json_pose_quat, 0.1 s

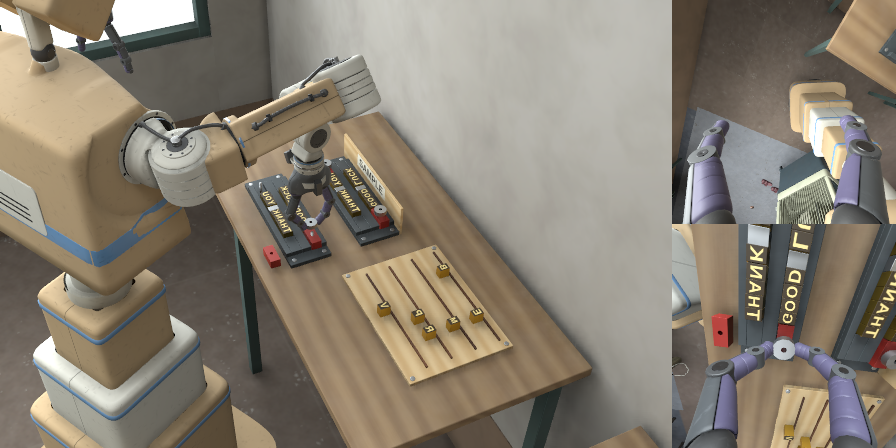R 376 -238 57, 0 0 -100, 92 -39 0, 19, tips 0 -18 145, 0 17 145. L 347 299 275, 0 0 -100, 0 -100 0, 126, tips 0 75 146, 0 -74 147. Base. Camera -629 -1043 1239, 59 44 -68, 59 -81 0
{"right": {"position": [0.376, -0.238, 0.057], "rotation": [0.002, 0.834, 0.552, 0.000], "gripper": 0.019, "thumb": [0.000, -0.018, 0.145], "index": [0.000, 0.017, 0.145]}, "left": {"position": [0.347, 0.299, 0.275], "rotation": [0.000, 1.000, 0.000, -0.001], "gripper": 0.126, "thumb": [0.000, 0.075, 0.146], "index": [0.000, -0.074, 0.147]}, "base": [0.000, 0.000, 0.000]}

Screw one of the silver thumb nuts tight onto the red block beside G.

{"right": {"position": [0.375, -0.239, 0.057], "rotation": [0.002, 0.834, 0.552, -0.001], "gripper": 0.004, "thumb": [0.000, -0.001, 0.138], "index": [0.000, -0.008, 0.134]}}
